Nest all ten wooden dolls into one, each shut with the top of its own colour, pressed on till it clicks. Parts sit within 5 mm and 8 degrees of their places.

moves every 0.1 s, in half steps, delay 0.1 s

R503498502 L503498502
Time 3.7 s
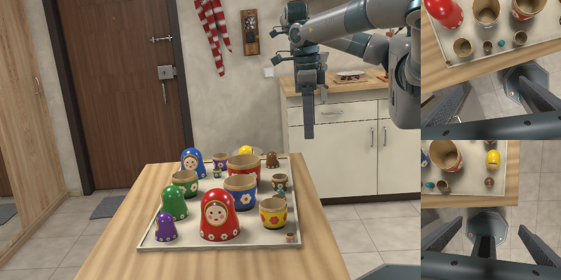C517 R571573630500600500525500597128e587519713 L558585535500600500525500597128e609504468

R503494502 L503494502
R503484502e498488499 L503484502e496486502
R502470501e498474499 L502468501e496470502
R502452501e498458499 L502452501e496454502
R504440500e499448497 L504438500e499446502
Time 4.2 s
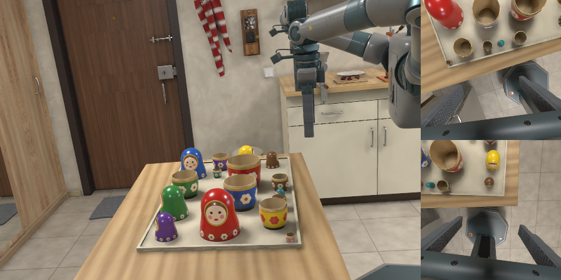C517 R571570630500600500525500597128e587516713 L558582535500600500525500597128e609500468

R504434500e501442498 L504432500e501442503
R503436502e501444498 L503436502e499442502
R503442502e498448499 L502442501e496444502
R503446502e498450499 L502446501e496444502
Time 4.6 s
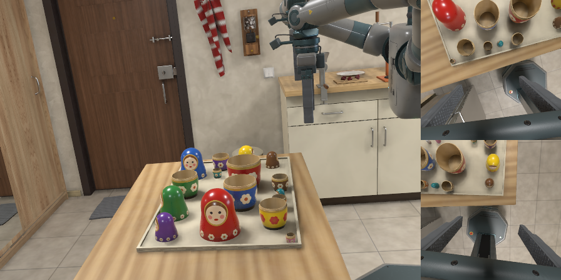C517 R571559630500600500525500597128e588506712 L558572535500600500525500597128e609490468

R503446502e498450499 L502446501e496446502
R503446502e498450499 L503446502e496446502
R503446502e498450499 L503446502e496448502
R503450502e498452499 L503448502e494448501
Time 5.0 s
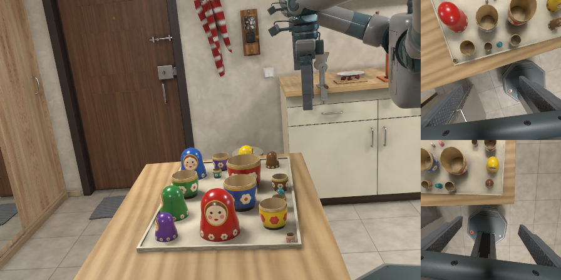C517 R571550630500600500525500597128e588497712 L558563535500600500525500597128e609481468

R503448502e498450499 L503448502e494448501
R502446501e498450499 L503444502e496446502
R502448501e498450499 L503446502e496448502
R503458502e497456501 L504456500e494452501
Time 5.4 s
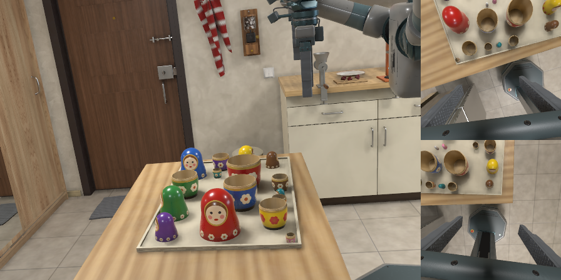C517 R571542630500600500525500597128e588488712 L558554535500600500525500597128e609473468

R503474502e496470502 L504472500e493466500
Re496488502
hold
hold
